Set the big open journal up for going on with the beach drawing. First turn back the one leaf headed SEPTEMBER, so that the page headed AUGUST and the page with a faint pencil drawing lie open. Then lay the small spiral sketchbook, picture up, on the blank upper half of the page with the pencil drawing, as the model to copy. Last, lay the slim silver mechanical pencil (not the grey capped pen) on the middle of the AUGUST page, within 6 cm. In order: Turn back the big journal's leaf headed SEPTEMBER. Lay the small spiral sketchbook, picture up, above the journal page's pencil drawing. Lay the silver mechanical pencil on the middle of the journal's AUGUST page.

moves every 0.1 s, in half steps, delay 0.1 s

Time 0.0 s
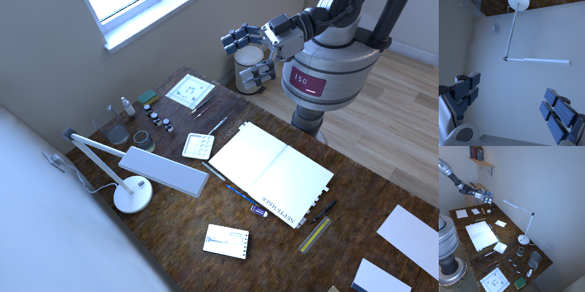C557 R499593370408525470531500405120e581515437

hold
R500504500
R500512500e500512500
R500524500e501524502
R500536500e501538502
R500544500e499544498
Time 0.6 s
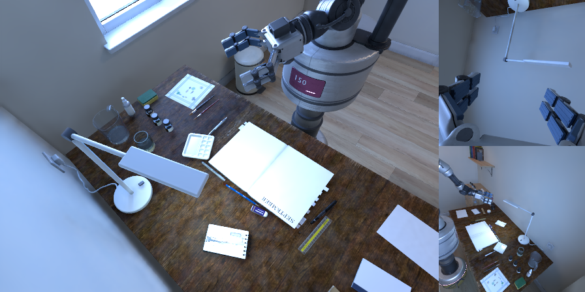C557 R499596370408525470531500405120e580517437

R500554500e497548493
R500554500e497546493
R500548500e498544496
R500542500e500542500
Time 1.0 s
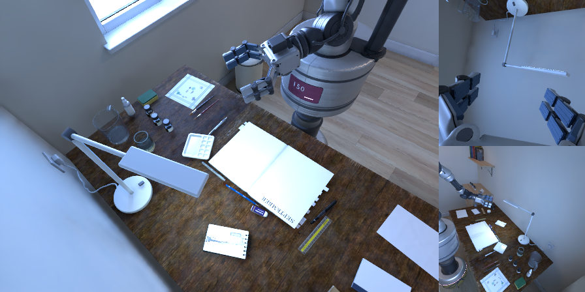C557 R499606370408524470531500405120e580527436

R500540500e501542502
R500542500e501542502
R500544500e500544500
R500546500e500544500
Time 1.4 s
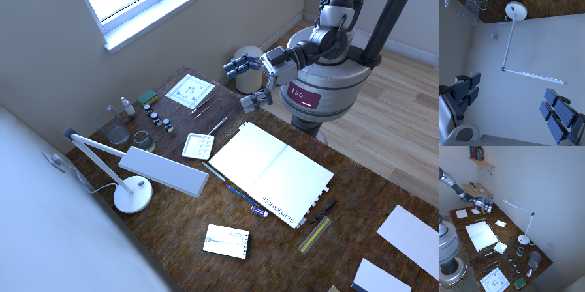C557 R499615370408524470531500405120e580535436

R500546500e500544500
R500544500e501544502
R500542500e502544504
R500542500e502544504
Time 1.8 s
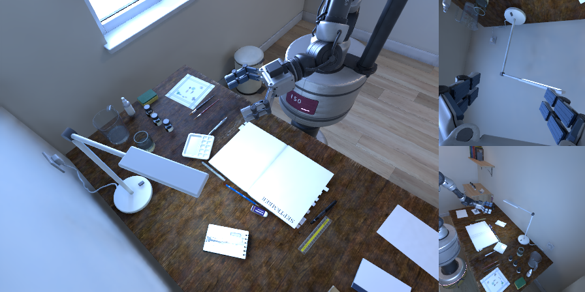C557 R499625370408524470531500405120e580545435

R500544500e500544500
R500544500e500542500
R500542500e501542502
R500538500e502542506
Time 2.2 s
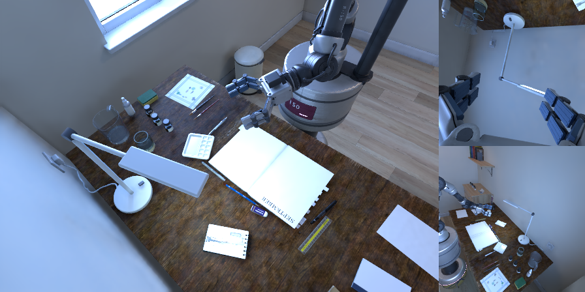C557 R499633370408524470531500405120e580554436

R500530500e505538511
R500518500e504524509
hold
hold
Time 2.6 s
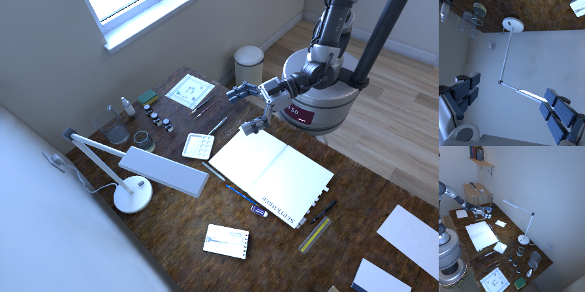C557 R499640370408525470531500405120e581561437

hold
hold
hold
R522516495497502493500
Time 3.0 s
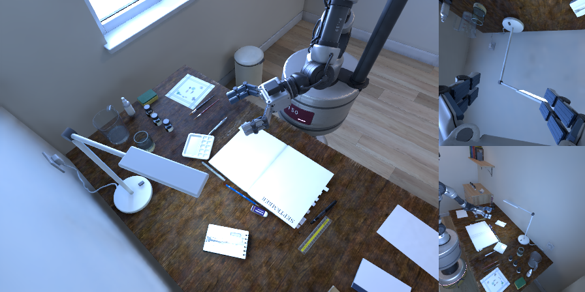C557 R499640370408525470531500405120e581561437

R547534489491504484500
R577554481487506473500
R594568476485510465500
R606578473484514461500
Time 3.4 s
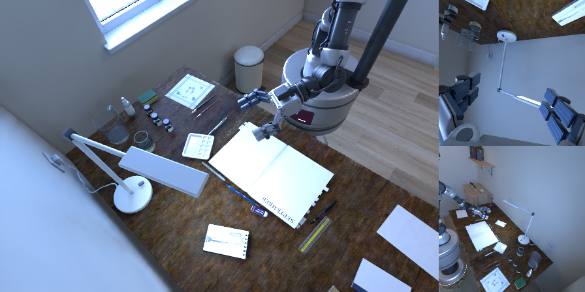C557 R510648367411534471527489404120e582562435

R612582473483516459500
R610582473483518459500
R612580473485522459500
R611580471486524460500
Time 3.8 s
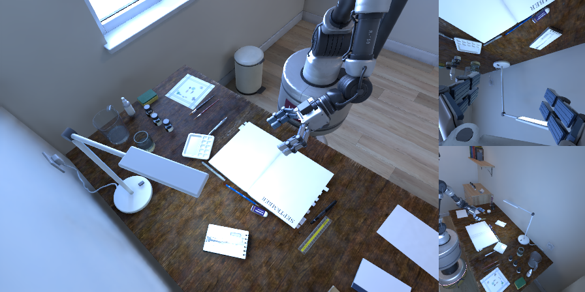C557 R533664362420555476509472404120e587564428

R611580471486528460500
R612582473486532460500
R612582473487534460500
R612580473488536462500
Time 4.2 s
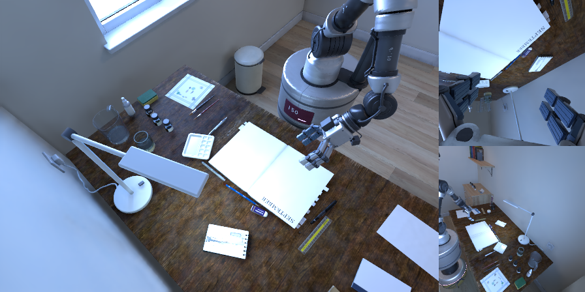C557 R556680356432572486480464409120e594568417

R612578473488540462500
R606574473489540463500
R594568476491536467500
R571552483492528475500
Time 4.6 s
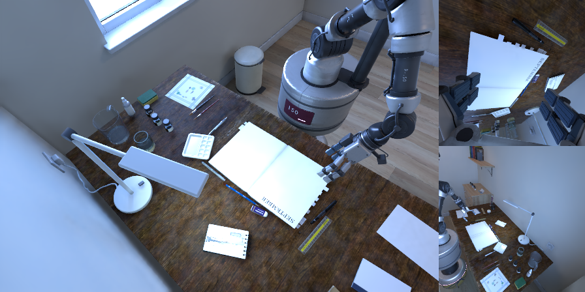C557 R578696350450586495448465422120e600576406

R547534487495520483500
R523514493498510490500
R507506497
hold
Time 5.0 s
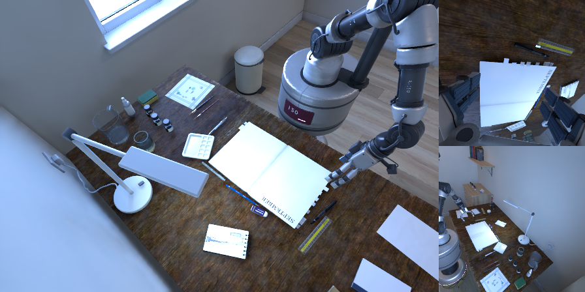C557 R586702348458591499435469430120e602581401

hold
hold
R497510499504500500487
R495520498511500500474
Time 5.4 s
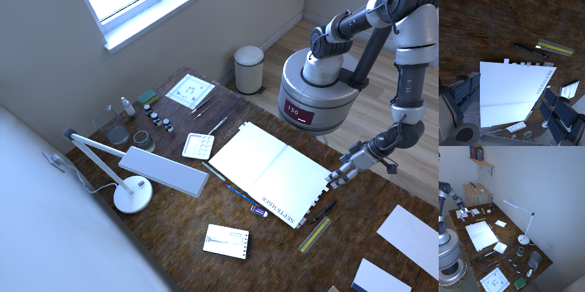C557 R586702348458591499436469430120e602581401

R495528498514500498500
R495528498516500496464
R496528500516502496500
R495528498514502496467
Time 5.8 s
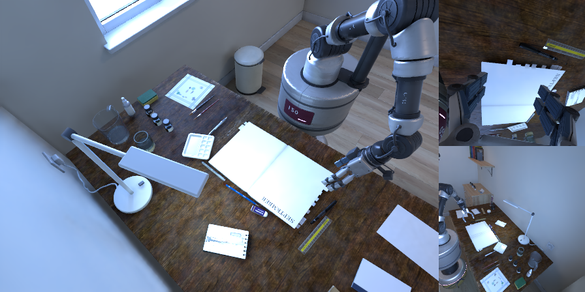C557 R585707348460591508435478427096e602585396

R497528499514500496500
R496526500514500496472
R495526498513500495500
R495528498513502495474
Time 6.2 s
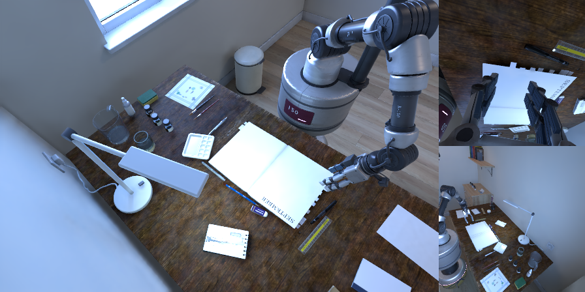C557 R584713348463591518434487426059e601591390

R495536498515502494500
R495542498516502491485
R497544499512500493500
R497540499
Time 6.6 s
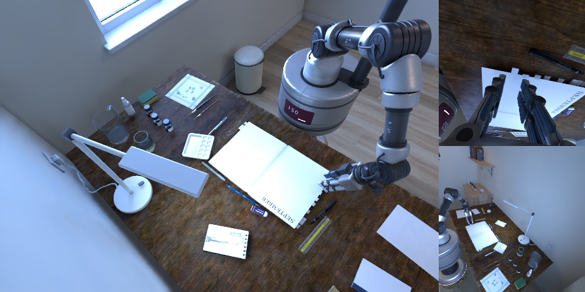C557 R583720347468591528432499426034e599599384

R500534500
R500528500
R500516500
hold
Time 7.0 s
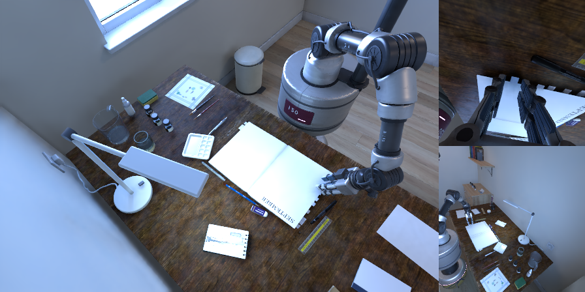C557 R583727347468590529433500426034e598605381

R500502500
R500502500500500500490
hold
hold
hold
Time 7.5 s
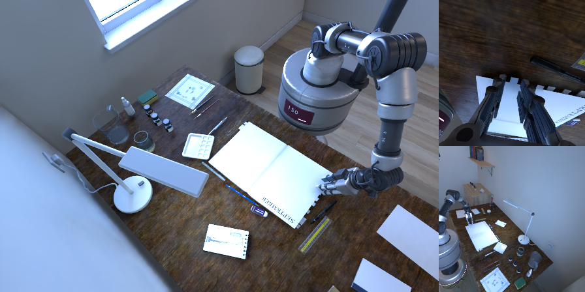C557 R583727347468591528433499426029e598605381

hold
R498500501502500499490
R500500500500500500489
hold
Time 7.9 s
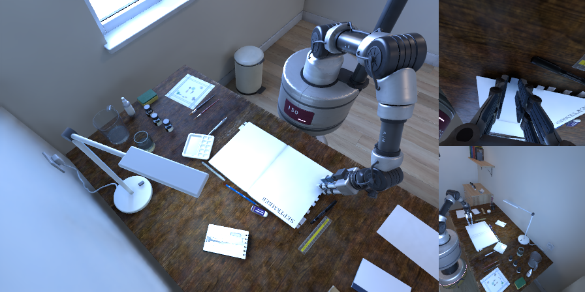C557 R583727347468590529433500426021e598606380

hold
R500500500499500498496
hold
hold
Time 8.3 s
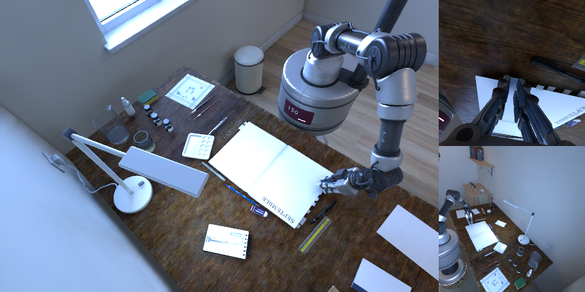C557 R583727347468591528433500426015e598605381

R500492500
R500484500499500498500
R499468503498500496500
R497454503496500495500
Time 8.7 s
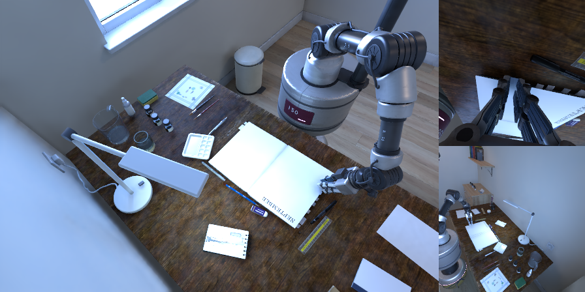C557 R583726347469591528433500426015e598604381

R492438508492500492500
R488424512492502490500
R478410520492502490500
R470402528491502489500
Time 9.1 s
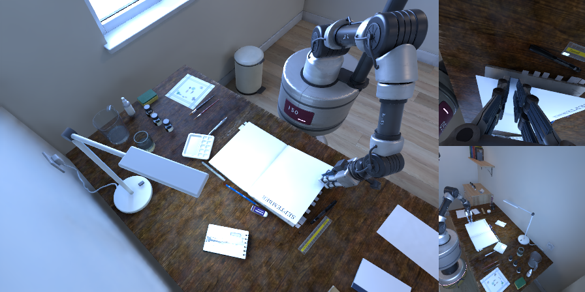C557 R581714348474594523433500426015e595593389

R463402535488500488500
R454408541488500488500
R448416546491500489500
R441422551491500489500
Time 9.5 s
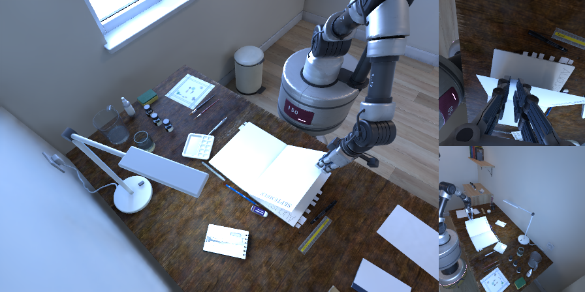C557 R574694355483597515433500426015e588576406

R437430557491500489500
R430438562489502489500
R427448565489502489500
R424458567491500489500
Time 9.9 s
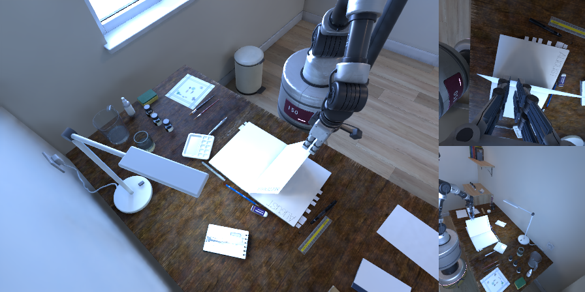C557 R561679367492599507433500426015e582565425

R419468571490500487500
R418480573490500487500
R416490574489500489500
R419500575491500489500
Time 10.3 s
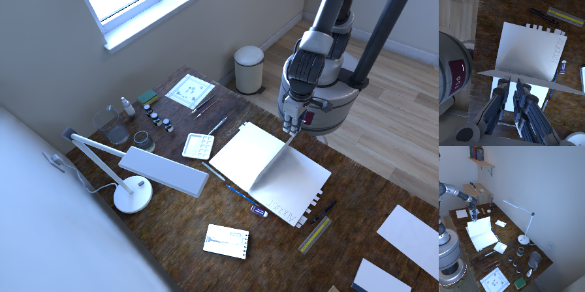C557 R545672381502600498433500426015e579561440

R418512573491500489500
R416524574491500489500
R418536573491500489500
R421544570491500489500
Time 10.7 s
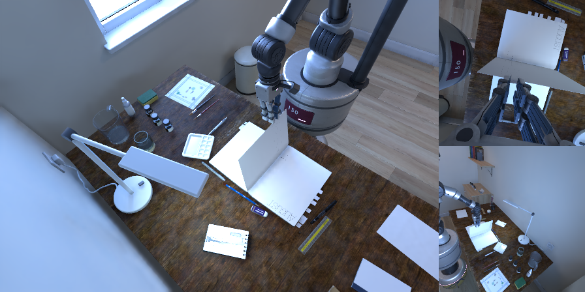C557 R528674397511599490432500426015e572561444

R426556568491500489500
R429566564491498489500
R436574559490498487500
R440582553490500487500
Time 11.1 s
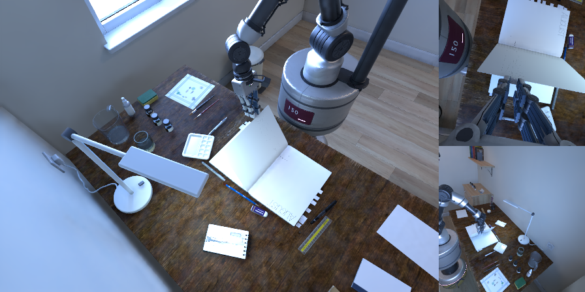C557 R513684411520596482432500426015e556566445

R447592548491500489500
R453598543491500489500
R463604535490500487500
R469606528490500487500
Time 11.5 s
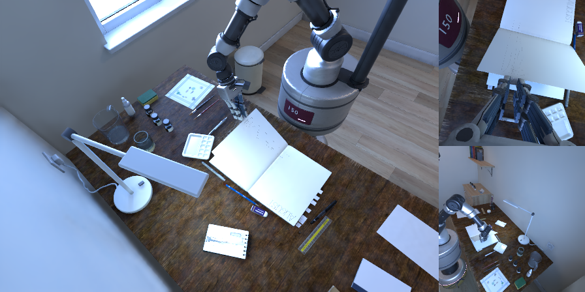C557 R502702421528592474432500426015e534579448

R480594519492500490500
R488576512493500494500
R494554507496500495500
R497538503498498496519
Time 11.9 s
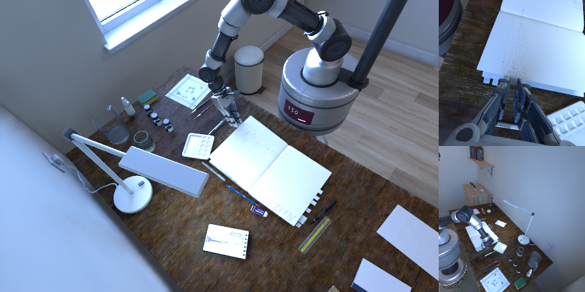C557 R497720426535588467432500426015e519595451

R500522500
hold
R502502499500500500500
hold
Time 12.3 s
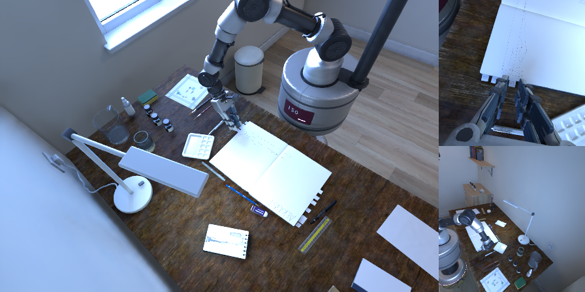C557 R496725426537587466433500426026e515600452

hold
hold
hold
R498472490
R498442475500502500506
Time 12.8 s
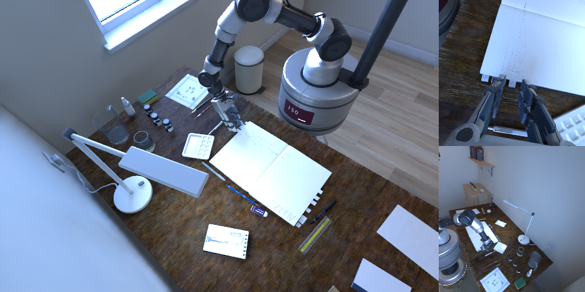C557 R496725426537587466433500426034e515600452

R495426446501508502500
R495434415499514503514
R490460387497520503500
R491486374497526503516
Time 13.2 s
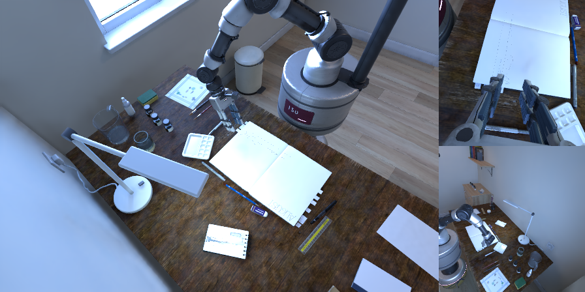C557 R495713416534587465429499430044e522591447

R489500370495528504500
R488502368494530502517
R489502370493532503500
R488504366493534503515
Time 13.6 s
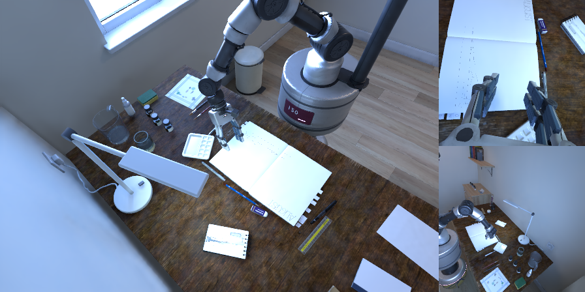C557 R493711390525587457417496444064e526591435

R488504366492534501500
R490504368489532500516
R488502368489534500500
R488502368488536498516
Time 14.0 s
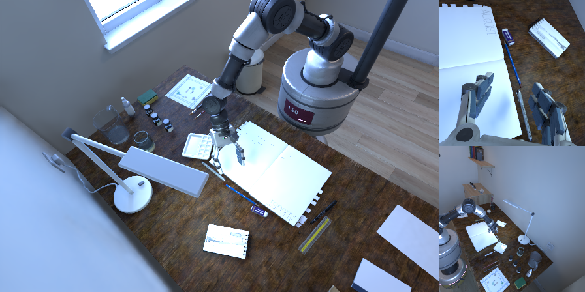C557 R490711363513585448407493465083e528595423

R488502368486536497500
R488504366485536495517
R486504369483536496500
R486504369482536494514
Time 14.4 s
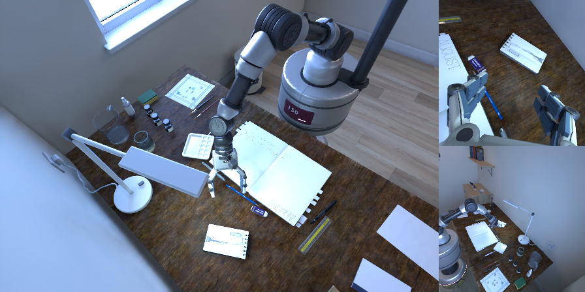C557 R488711335501580440401493490103e532601410

R489504381482534494500
R489502392482530494507
R492502419485522495500
R493502447490516496500
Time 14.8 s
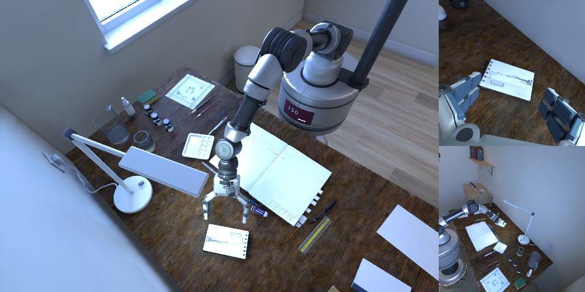C557 R486712311489573432401498514119e535611399

R494500474
hold
hold
hold
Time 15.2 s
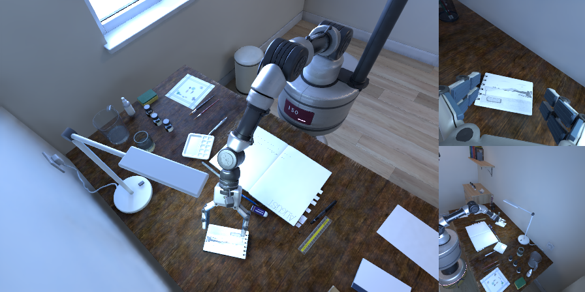C557 R485712303486570430402500520120e536615396

hold
hold
hold
R498502501
hold
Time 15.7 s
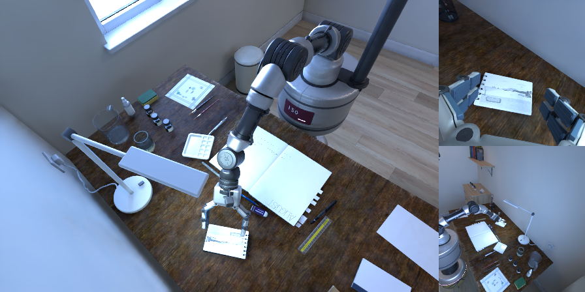C557 R485712304485570430402500520120e536615396

hold
hold
R498522486
R497546471
R495570461500498500500
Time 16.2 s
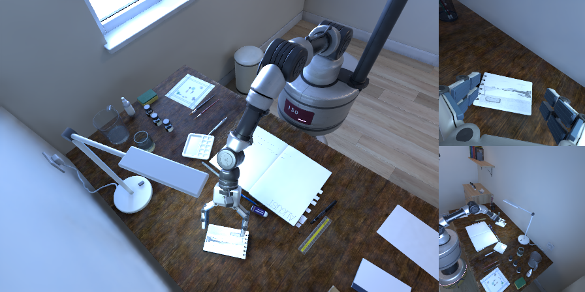C557 R484713303485570430402500521120e535617396

R493568462
R496556476
R499538487
R499520498
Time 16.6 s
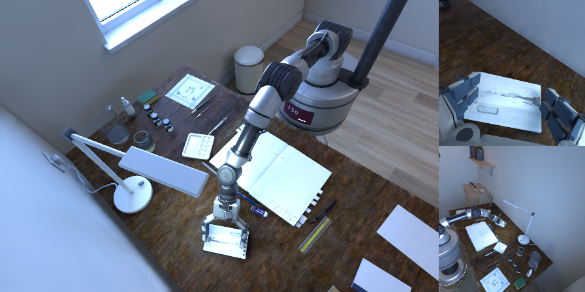C557 R483727296486570430402500519120e534632392

R501512502500498500500
R503514503500490500500
R506514504500482500500
R509514507500472500500
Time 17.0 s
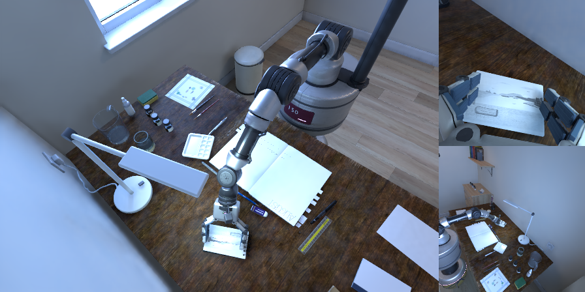C557 R483728296487569429402500517120e534635392

R512514508502464499500
R513514510502460499500
R514514512500460500500
R514514512500460500500
